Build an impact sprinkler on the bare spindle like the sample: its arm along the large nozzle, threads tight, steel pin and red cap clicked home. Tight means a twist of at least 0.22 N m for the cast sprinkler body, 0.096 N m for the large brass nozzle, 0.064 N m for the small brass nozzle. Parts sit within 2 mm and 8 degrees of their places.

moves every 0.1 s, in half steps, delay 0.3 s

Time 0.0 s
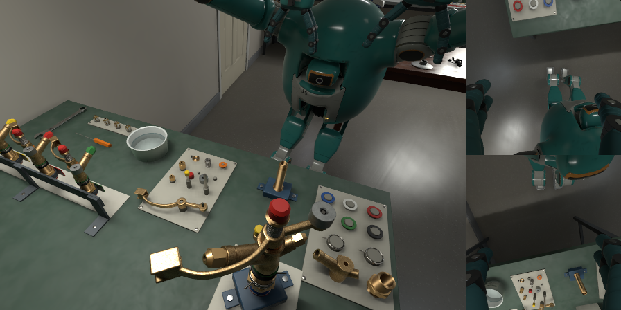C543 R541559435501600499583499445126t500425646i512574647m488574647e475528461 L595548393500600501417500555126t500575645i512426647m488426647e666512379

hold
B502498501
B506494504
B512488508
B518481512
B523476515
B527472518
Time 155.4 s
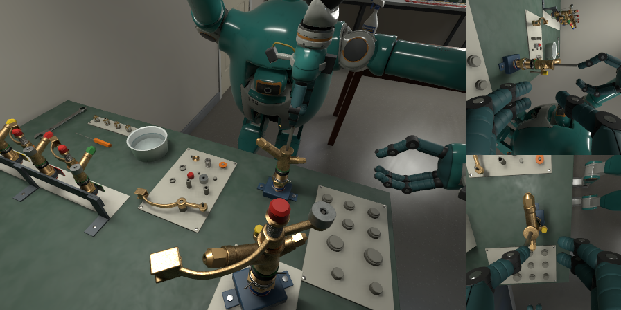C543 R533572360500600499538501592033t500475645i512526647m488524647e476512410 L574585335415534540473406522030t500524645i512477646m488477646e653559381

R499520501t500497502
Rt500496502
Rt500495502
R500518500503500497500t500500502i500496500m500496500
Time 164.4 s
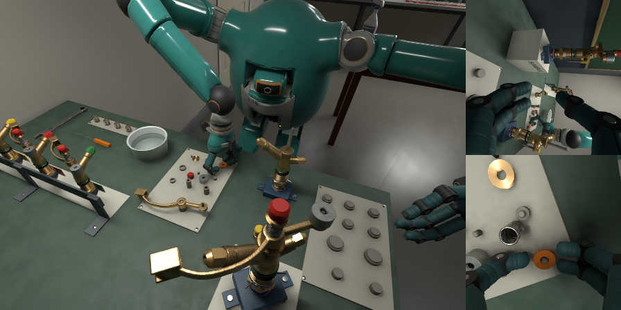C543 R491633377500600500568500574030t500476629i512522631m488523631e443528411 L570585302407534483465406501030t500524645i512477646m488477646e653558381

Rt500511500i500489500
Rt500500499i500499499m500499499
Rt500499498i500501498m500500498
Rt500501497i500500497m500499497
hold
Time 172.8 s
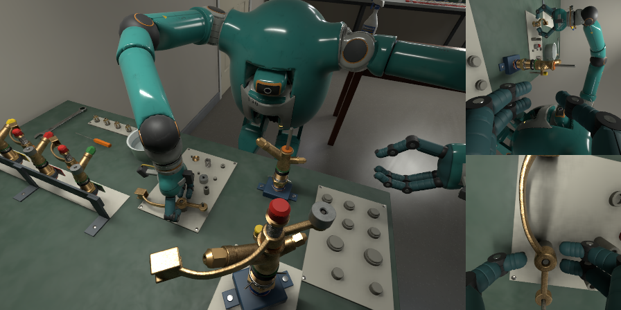C543 R467628338504600499516500599028t500477630i512523631m488523631e441547406 L574585335414534539473406521030t500524645i512477646m488477646e653559381

Rt500514489i500490492m500490492
Rt500515490i500489493m500488493
Rt500516491i500486494m500485493
R501498501
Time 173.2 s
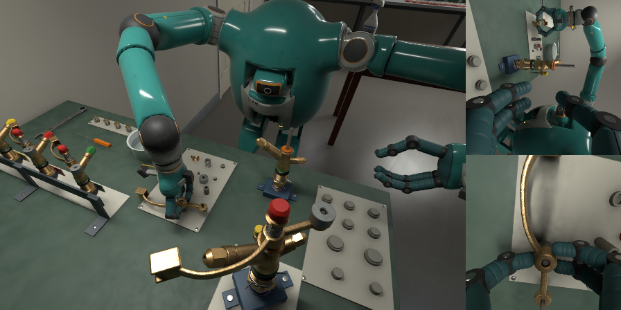C543 R467628338504600499516500599017t500483629i512517630m488518630e441547406 L574585335414534539473406521030t500524645i512477646m488477646e653559381

hold
R501494501i500487493
R501488501t500515491i500488494m500487493
R500478500t500514492i500489494
R506468500t500513492i500490494m500488493
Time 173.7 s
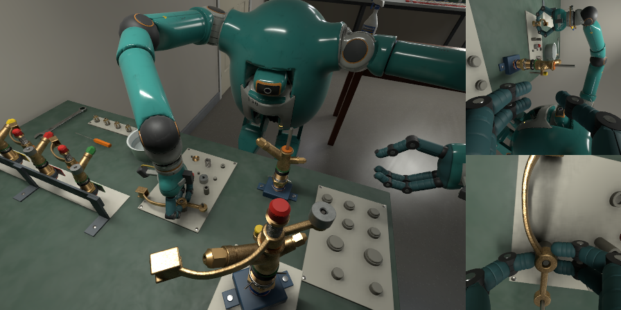C543 R467628338504600499516500599016t500484629i512516630m488517630e441547406 L574585335414534539473406521030t500524645i512477646m488477646e653559381

R524456504t500512493i500490495m500488494
R547448510500502500500i500491495m500489494
R562442514501506501500
R575438518501506501500t500511494
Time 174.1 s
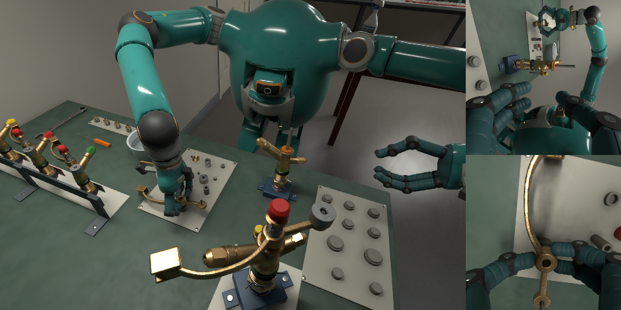C543 R467625338504600499516500599016t500484629i512516631m488517631e440545407 L574585335414534539473406521030t500524645i512477646m488477646e653559381

R583434518500506503500
R585434520500506503500i500492495e544448496
R585432520501506501500
R585430520501506501500
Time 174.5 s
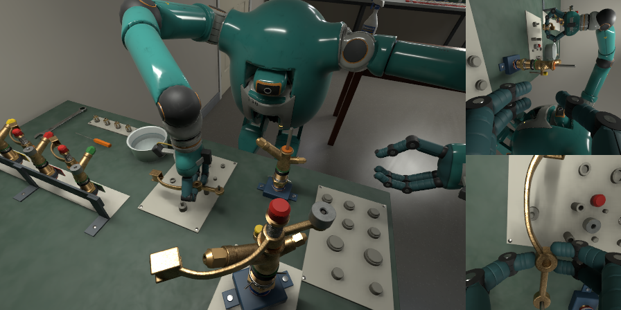C543 R480612341504600500519500598016t500484629i512516631m488517631e444537407 L574585335414534539473406521030t500524645i512477646m488477646e653559381

R583432521501508501500
R583426521501506501500
R583428521501506501500
R583428518500506503500
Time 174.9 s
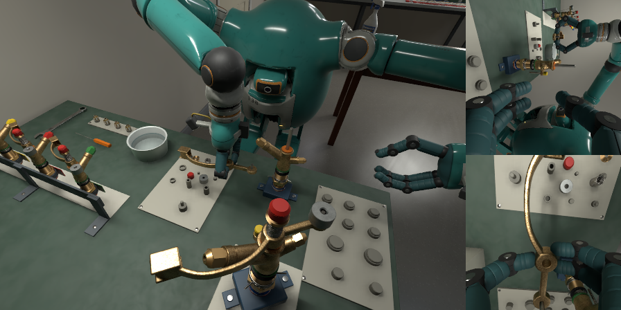C543 R498598345502600500524500597016t500484629i512516631m488517631e454527406 L574585335414534539473406521030t500524645i512477646m488477646e653559381

R579434517500506503500
R576442517501506501500
R566456513500506500500
R555468510500504500500
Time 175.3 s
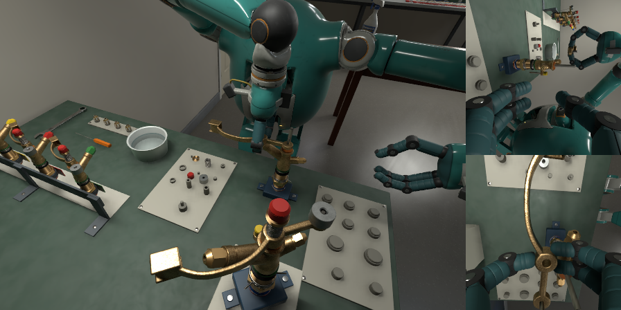C543 R519580351500600500529500596016t500484629i512516631m488517631e470517407 L574585335414534539473406521030t500524645i512477646m488477646e653559381

R531482506
hold
hold
hold
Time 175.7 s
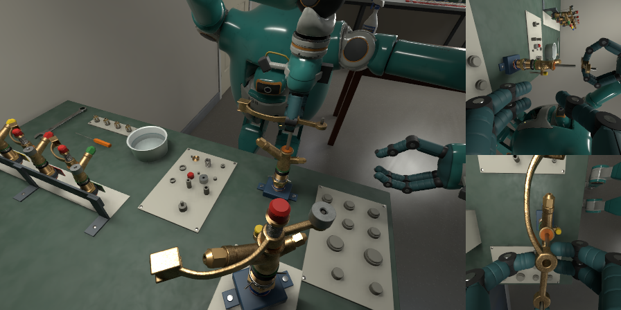C543 R532572353500600500533500595016t500484629i512516631m488517631e480515407 L574585335414534539473406521030t500524645i512477646m488477646e653559381

R500500500
R500502500
R496510501503498503500
R490518501507494504500
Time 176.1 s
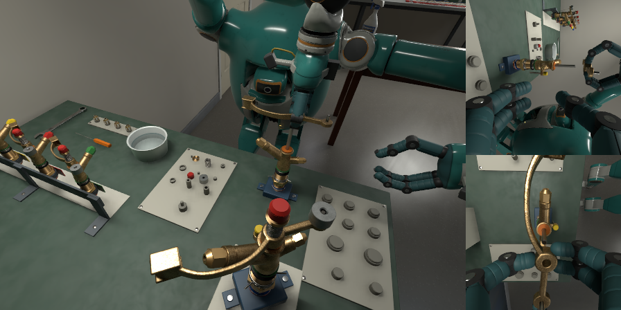C543 R532572353500600500533500594016t500484629i512516631m488517631e480515407 L574585335414534539473406521030t500524645i512477646m488477646e653559381

R490520501507494504500
R496518501506496503500
R499518501
R499524501
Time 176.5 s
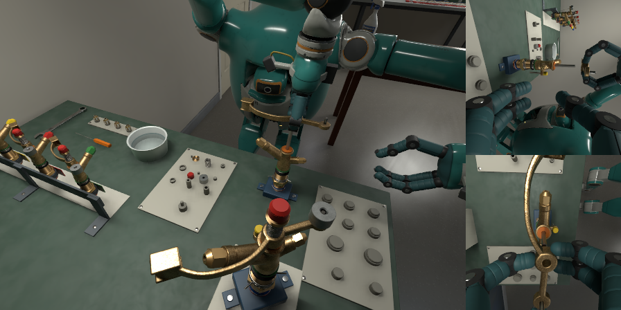C543 R531574354499600503531498595016t500484629i512516631m488517631e480516406 L574585335414534539473406521030t500524645i512477646m488477646e653559381

R499544501
R500562500t500510495i500492496
R500562500
R500550500e500516492
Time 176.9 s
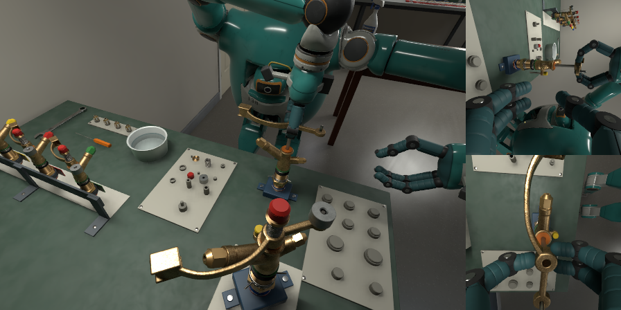C543 R531579354497600505529496596016t500484629i512516631m488517631e480519405 L575585335414534539473406521030t500524645i512477646m488477646e653559381

R500528500e500504500
hold
hold
hold
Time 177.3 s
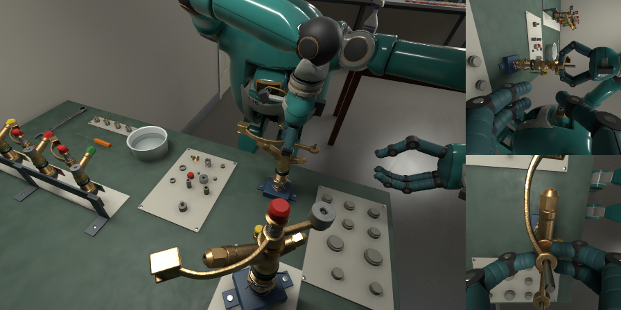C543 R530591354497600505529496596016t500484629i512516631m488517631e479523403 L574585335414534539472406521030t500524645i512477646m488477646e653559381

Rt500508496i500494497m500492495
Rt500503499i500498499m500497499
Rt500499500i500501500m500501500
R500498500t500498500i500502500m500502500
R500496500t500496500i500504500m500504500
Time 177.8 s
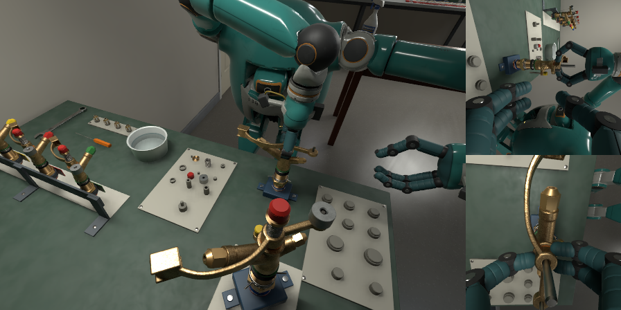C543 R530592354497600505529496596016t500484629i512516631m488517631e479523403 L574585335414534539473406521030t500524645i512477646m488477646e653559381

R500492500t500495500i500504500m500504500
R501482499i500504500
R496474499m500501500
R473470507
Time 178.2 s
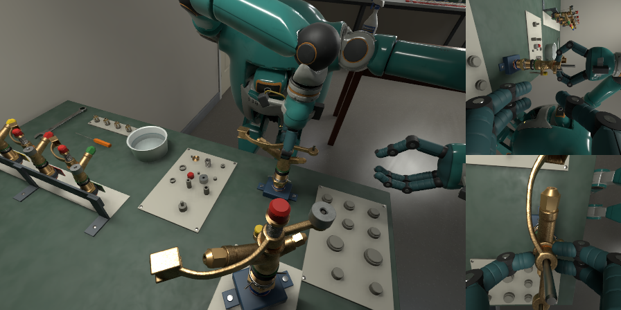C543 R530592354497600505529496596020t500482629i512518631m488520631e479523403 L574585335414534539473406521030t500524645i512477646m488477646e653559381

R446470514500498500500t500499500
R424474514499498499500
R408480510499498499500
R398488509499498499500
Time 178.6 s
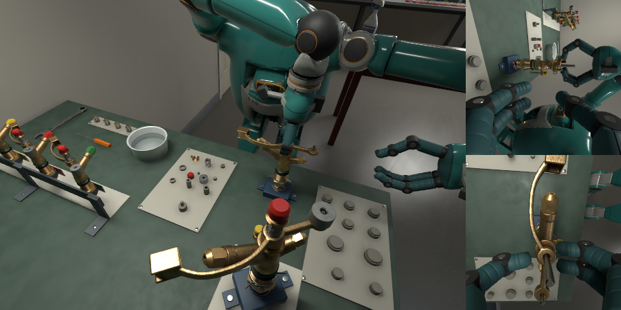C543 R528587354497600505529496596027t500478629i512522631m488522631e477521404 L575585335414534539473406521030t500524645i512477646m488477646e653559381

R397500507499496499500
R402520507
R409542509500498500500
R424566511500498500500e441520520
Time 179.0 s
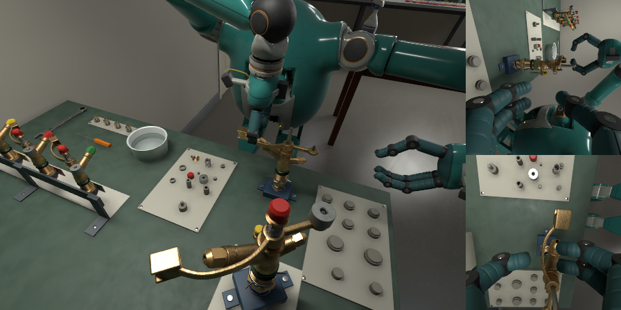C543 R509582357498600504527497596028t500477629i512522631m488522631e460516410 L574585335414534539473406521030t500524645i512477646m488477646e653559381

R441584514497498500500
R453598516497496500500
R463604514
R470604513499498499500
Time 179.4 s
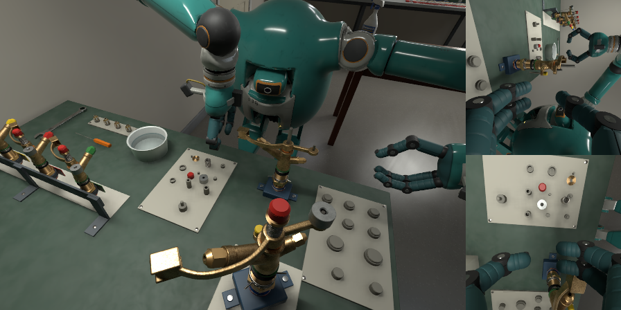C543 R490591358499600503525498597028t500477629i512522631m488522631e444519415 L574585335414534539473406521030t500524645i512477646m488477646e653559381

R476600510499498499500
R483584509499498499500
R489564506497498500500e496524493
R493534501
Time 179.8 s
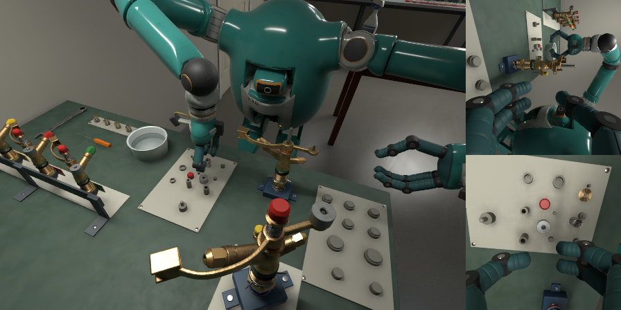C543 R480615362499600501523499597028t500477629i512522631m488522631e435531414 L574585335414534539473406521030t500524645i512477646m488477646e653559381

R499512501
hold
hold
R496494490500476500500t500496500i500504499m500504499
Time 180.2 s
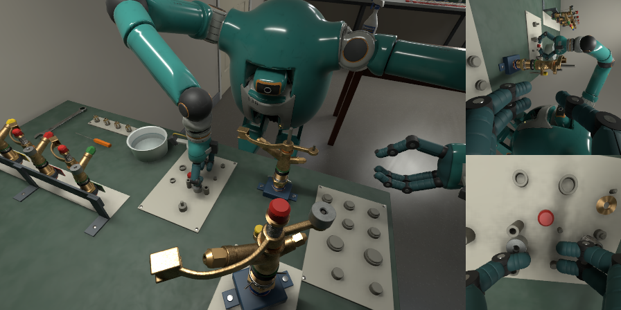C543 R478627362500600500522500598028t500477629i512522631m488522631e435535413 L574585335414534539473406521030t500524645i512477646m488477646e653559381

R490488479501450499500
R486486472501428499500m500503500
R486486469499410499500
R486490466499402499500
